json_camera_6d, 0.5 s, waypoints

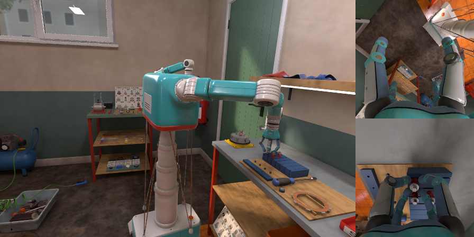R 504 178 1048, -3 97 24, 85 15 -50, 26, tips 0 -20 123, 19 0 123, 0 19 123, -19 0 123. L 85 -238 1591, -3 97 24, 36 23 -90, 126, tips 0 73 123, 73 0 123, 0 -73 123, -73 0 123. Base. Camera 482, 3 -97 -24
{"right": {"position": [0.504, 0.178, 1.048], "rotation": [0.526, -0.188, 0.830, 0.850, 0.150, -0.505], "gripper": 0.026, "thumb": [0.000, -0.020, 0.123], "index": [0.019, 0.000, 0.123], "middle": [0.000, 0.019, 0.123], "ring": [-0.019, 0.000, 0.123]}, "left": {"position": [0.085, -0.238, 1.591], "rotation": [0.932, -0.064, 0.358, 0.363, 0.235, -0.902], "gripper": 0.126, "thumb": [0.000, 0.073, 0.123], "index": [0.073, 0.000, 0.123], "middle": [0.000, -0.073, 0.123], "ring": [-0.073, 0.000, 0.123]}, "base": [0.000, 0.000, 0.000]}

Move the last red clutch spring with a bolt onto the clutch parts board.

{"right": {"position": [0.502, 0.137, 1.055], "rotation": [0.526, -0.189, 0.829, 0.850, 0.150, -0.505], "gripper": 0.024, "thumb": [0.000, -0.018, 0.123], "index": [0.018, 0.000, 0.123], "middle": [0.000, 0.018, 0.123], "ring": [-0.018, 0.000, 0.123]}, "left": {"position": [0.085, -0.238, 1.591], "rotation": [0.932, -0.064, 0.358, 0.363, 0.235, -0.902], "gripper": 0.126, "thumb": [0.000, 0.073, 0.123], "index": [0.073, 0.000, 0.123], "middle": [0.000, -0.073, 0.123], "ring": [-0.073, 0.000, 0.123]}, "base": [0.000, 0.000, 0.000]}
